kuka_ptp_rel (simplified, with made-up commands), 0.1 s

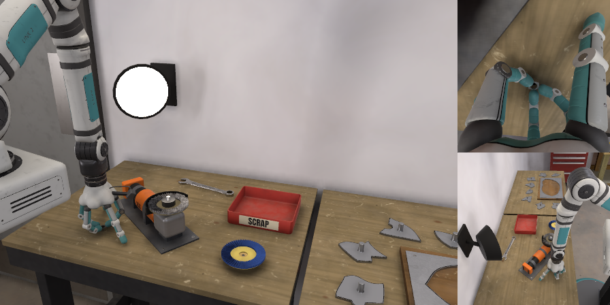R joints -19 49 127 -3 3 -128, 397 118 866, 0 0 -100, -88 48 0, 16, tips 0 -15 132, 104 -34 137, 10 13 133, -9 13 132, -104 -34 137. Torso joints 852. Base. Camera -221 -683 1480, 80 47 -37, 51 -86 0

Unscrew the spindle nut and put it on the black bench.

GRIP(17.2)
SET_thumb({thumb_x 0.0, thumb_y -1.0, thumb_z 0.0})
SET_middle({middle_x 0.6, middle_y 1.0, middle_z 0.0})
SET_ring({ring_x -0.6, ring_y 1.0, ring_z 0.1})
